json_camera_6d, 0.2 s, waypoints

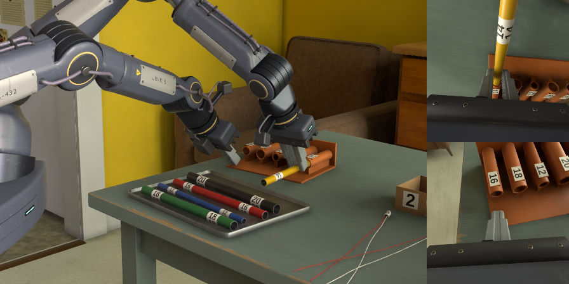R 43 36 1556, 48 59 65, 71 18 -68, 0. L 173 43 1457, 30 74 61, -79 -16 59, 13. Camera 1236, 0 -97 -26
{"right": {"position": [0.043, 0.036, 1.556], "rotation": [0.515, -0.791, 0.330, 0.709, 0.177, -0.682], "gripper": 0.000}, "left": {"position": [0.173, 0.043, 1.457], "rotation": [-0.526, 0.660, -0.537, -0.794, -0.155, 0.588], "gripper": 0.013}}

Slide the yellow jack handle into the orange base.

{"right": {"position": [0.042, 0.046, 1.558], "rotation": [0.521, -0.782, 0.341, 0.710, 0.176, -0.682], "gripper": 0.000}, "left": {"position": [0.176, 0.042, 1.460], "rotation": [-0.526, 0.660, -0.536, -0.794, -0.155, 0.588], "gripper": 0.000}}
